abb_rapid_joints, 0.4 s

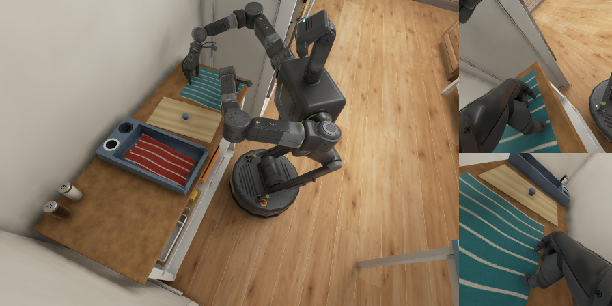R joints -38 103 36 97 127 -52 -49, 464 -393 15, -2 2 -100, 63 78 0, 38, tips 15 10 125, 15 81 126, 6 44 74, -10 40 66, -21 39 59. L joints 99 -12 -93 88 108 -53 -28, 264 -250 15, -1 0 -100, 53 85 0, 36, tips 15 -12 124, 14 -82 125, 6 -43 74, -10 -40 66, -21 -39 60. Torso joints 198. Base. Camera 544 596 834, -18 -50 -85, -97 21 9
T_ROB_R: MoveAbsJ [-37.6,103.2,35.5,96.6,126.9,-51.6,-48.9], vmax, fine, tool0;
T_ROB_R: g_MoveTo 37.7;
T_ROB_R: Set_thumb [14.6,9.6,124.6];
T_ROB_R: Set_index [15.3,80.7,125.6];
T_ROB_R: Set_middle [6.0,43.9,74.1];
T_ROB_R: Set_ring [-10.1,40.4,65.6];
T_ROB_R: Set_little [-21.5,38.7,59.1];
T_ROB_L: MoveAbsJ [99.5,-12.2,-93.2,87.9,108.1,-52.6,-27.6], vmax, fine, tool0;
T_ROB_L: g_MoveTo 35.8;
T_ROB_L: Set_thumb [14.5,-11.8,124.3];
T_ROB_L: Set_index [14.4,-81.6,125.4];
T_ROB_L: Set_middle [6.0,-43.5,74.3];
T_ROB_L: Set_ring [-9.6,-40.5,66.0];
T_ROB_L: Set_little [-21.4,-38.6,59.7];
Set_torso [198.1];
Set_base [0.0,0.0,0.0];

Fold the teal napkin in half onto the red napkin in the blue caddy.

T_ROB_R: MoveAbsJ [-40.1,107.4,35.9,96.5,128.5,-48.2,-47.2], vmax, fine, tool0;
T_ROB_R: g_MoveTo 12.7;
T_ROB_R: Set_thumb [16.2,29.7,122.8];
T_ROB_R: Set_index [17.0,58.3,122.4];
T_ROB_R: Set_middle [6.1,44.0,73.4];
T_ROB_R: Set_ring [-10.1,40.4,64.6];
T_ROB_R: Set_little [-21.0,38.9,59.0];
T_ROB_L: MoveAbsJ [98.8,-8.7,-92.9,89.6,108.4,-53.7,-29.5], vmax, fine, tool0;
T_ROB_L: g_MoveTo 20.4;
T_ROB_L: Set_thumb [15.4,-28.4,124.2];
T_ROB_L: Set_index [15.4,-82.6,125.4];
T_ROB_L: Set_middle [6.1,-43.5,74.2];
T_ROB_L: Set_ring [-9.6,-40.4,65.4];
T_ROB_L: Set_little [-21.2,-38.6,59.7];
